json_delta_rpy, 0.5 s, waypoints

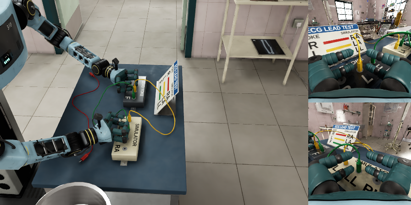R 554 -113 73, 83 56 -2, 56 -83 3, 24, tips 19 -20 109, 19 20 109, -19 20 109, -19 -20 109. L 554 123 74, 82 -57 -2, -57 -82 -3, 23, tips 19 19 109, 19 -20 109, -19 -20 109, -19 20 109. Base. Camera 700 -859 806, -5 76 -64, 100 6 0

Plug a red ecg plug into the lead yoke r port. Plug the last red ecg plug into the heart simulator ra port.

{"right": {"position": {"x": -57.6, "y": -72.2, "z": 26.2}, "rotation": {"roll": -18.6, "pitch": 26.2, "yaw": 9.7}, "grip": 0.19, "thumb": {"thumb_x": 0.0, "thumb_y": 1.0, "thumb_z": 0.0}, "index": {"index_x": 0.0, "index_y": -0.3, "index_z": 0.2}, "middle": {"middle_x": 0.0, "middle_y": -1.0, "middle_z": 0.0}, "ring": {"ring_x": 0.0, "ring_y": 0.6, "ring_z": 0.0}}, "left": {"position": {"x": -94.0, "y": 59.0, "z": 0.9}, "rotation": {"roll": 19.7, "pitch": 26.8, "yaw": -3.6}, "grip": 0.19, "thumb": {"thumb_x": 0.0, "thumb_y": -0.3, "thumb_z": 0.3}, "index": {"index_x": 0.0, "index_y": 0.5, "index_z": -0.1}, "middle": {"middle_x": 0.0, "middle_y": 1.0, "middle_z": 0.1}, "ring": {"ring_x": 0.0, "ring_y": -0.5, "ring_z": 0.2}}}
